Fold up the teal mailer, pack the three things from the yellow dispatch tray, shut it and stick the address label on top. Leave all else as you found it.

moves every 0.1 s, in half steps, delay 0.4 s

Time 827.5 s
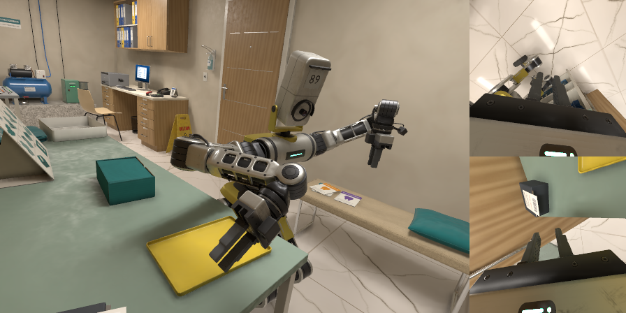C518 R495584340432557454548582531030e478555411 L641574482500600500490500401020e670541544

hold
R500500498
hold
R494506497499500504500
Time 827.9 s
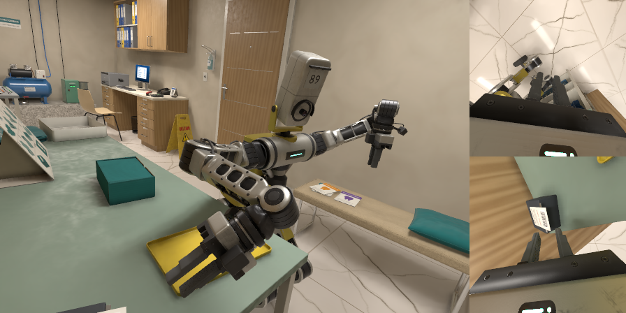C518 R484586333424557469553582522030e483555408 L641574482500600500490500401020e670541544

R472534485492500521500
R448562472484502540500e504542489
R435562467484502542500
R435542469486500532500
R442520475493500517500e496526499
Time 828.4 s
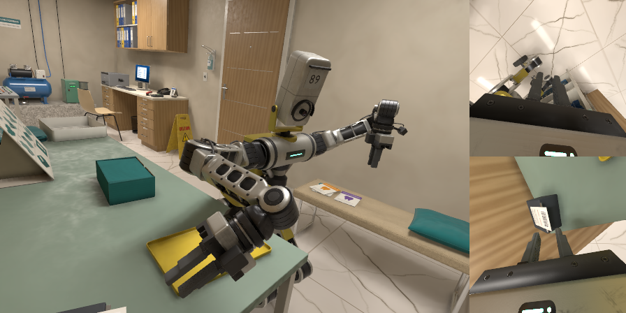C518 R483587332423555468551584520030e483557408 L641574482500600500490500401020e670541544

R451510480497500506500
R470502488
hold
hold
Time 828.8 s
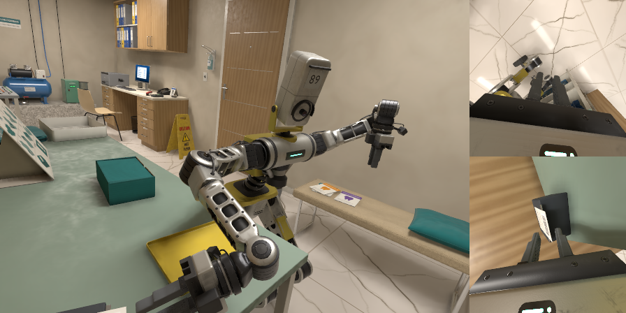C518 R469598326411529464527596511030e484565406 L641574482500600500490500401020e670541544

R500500500
hold
hold
R500496500500500500470
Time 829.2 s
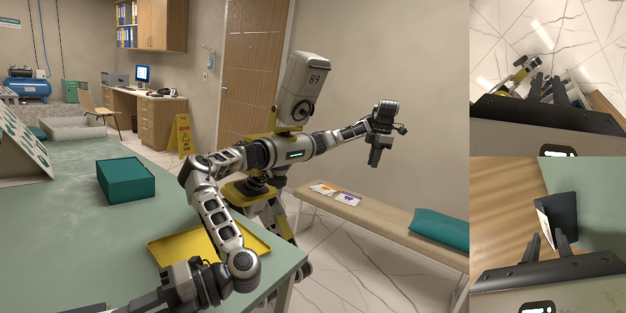C518 R464599324411528464526596510030e483566406 L641574482500600500490500401020e670541544

R500494500
hold
hold
hold
hold
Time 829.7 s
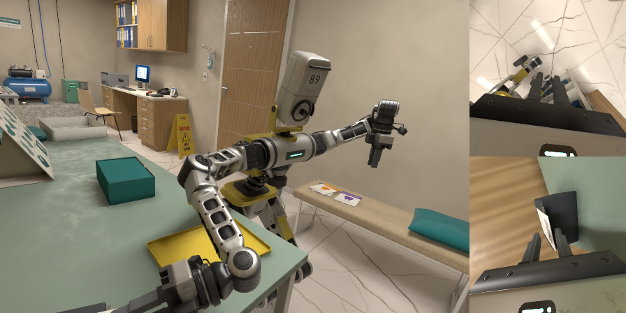C518 R464598324411528464526596510000e483566406 L641574482500600500490500401020e670541544

hold
R504476501
R506450503
R517428507
R528418512
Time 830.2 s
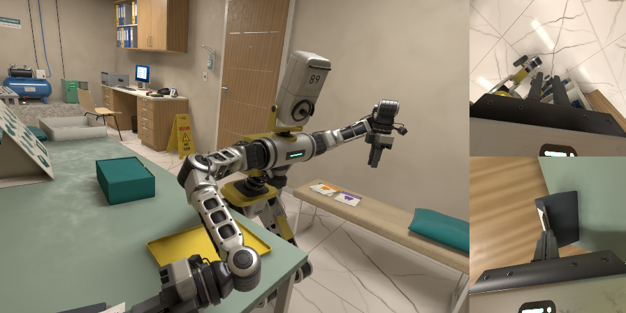C518 R464598324411528464526596510000e483566406 L641574482500600500490500401020e670541544

R549420522
R567428533502496500500
R583450544504480501500
R594470553506462499500
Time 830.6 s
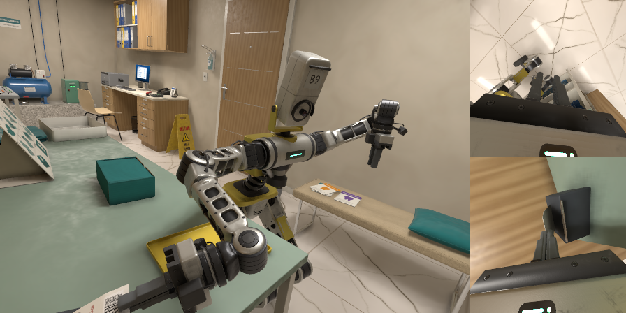C518 R467584325411528464526596510000e482562407 L641574482500600500490500401020e670541544

R601482560506452499500e459504525
R604488563507450497500e470500521
R606492565509452498500
R607494567509452498500
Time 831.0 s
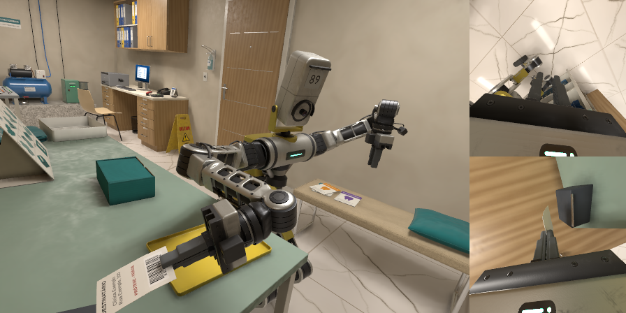C518 R485572334417529452524596516000e478559410 L641574482500600500490500401020e670541544

R609494568509452498500
R609492570509452498500
R611492570509452498500
R611492570509450498500e521468496
